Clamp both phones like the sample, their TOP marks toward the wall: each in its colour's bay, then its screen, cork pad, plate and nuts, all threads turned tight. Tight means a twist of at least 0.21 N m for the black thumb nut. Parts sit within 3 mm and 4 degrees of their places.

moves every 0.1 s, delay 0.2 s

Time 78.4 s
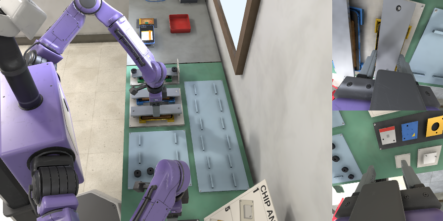C549 R503726348500600500506500400063e456689281 L489753472501600500506500400050e433643502

hold
L500500500
hold
hold
L500500500500500500510
L500500500500500500507
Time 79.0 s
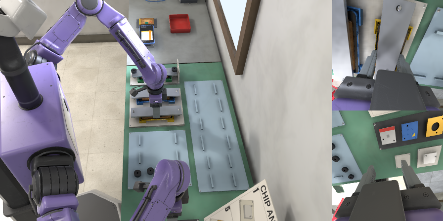C549 R503726348500600500506500400063e456690281 L489755472501600500506500400050e434644502

hold
hold
L499498500
L499489500
L501480495
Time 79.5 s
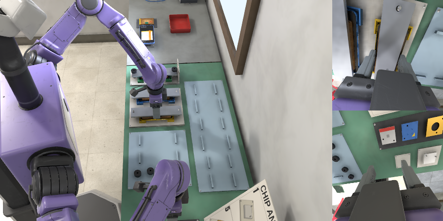C549 R503726348500600500506500400063e456690281 L489755472501600500506500400057e434644502

L508472479500499500500e498490491
L514473460500496500500e508491478
L521481442500492500500e521495463
L524491431500488501500e529500451
L526498425499486501500e531506444
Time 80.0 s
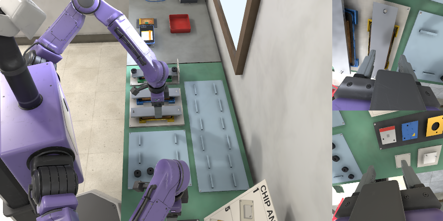C549 R503726348500600500506500400063e456689281 L493745461501600500510500401057e435640496

L526500424499485500481e529511442
L526500424499485499500e525515441
L526501424500485500500e522520441
L526501424500486500500e520526442
L525505427499487500500e521537451
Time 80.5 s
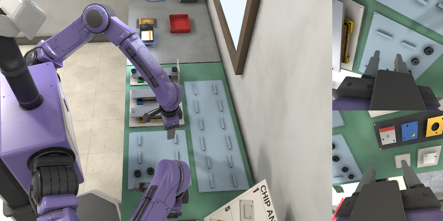C549 R503726348500600500506500400063e456689281 L505744429500600500532500405038e448645471

L522517437499491499500e521548464
L517529452499494499500e519554477
L510533473e515547489
L505529489e509533498
L502518499e505518503
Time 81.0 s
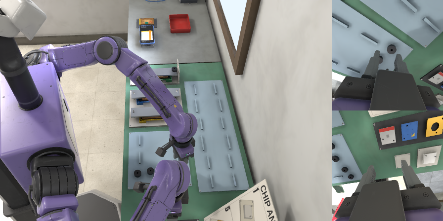C549 R503726347500600500506500400063e456689281 L513752403499600500544500410038e456664455

hold
hold
hold
L500506501
L500511501e502509502
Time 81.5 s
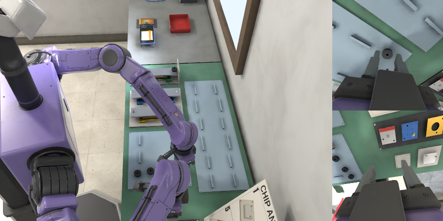C549 R503726348500600500506500400063e456690281 L514757403500600500544500410038e457669456

L500515501e503514503
L500513500e503514503
L500508500
L500504500
hold
